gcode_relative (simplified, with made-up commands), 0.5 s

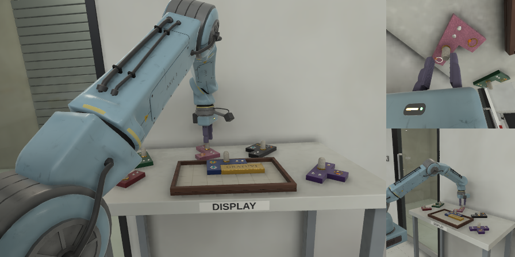R 659 -176 58, 0 0 -100, -93 35 0, 33. Camera -127 -174 284, 97 5 -23, 4 -100 -6

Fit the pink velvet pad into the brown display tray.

G91 G1 X2.4 Y0.8 Z-19.3 A0.0 B0.0 C0.0 S10.8
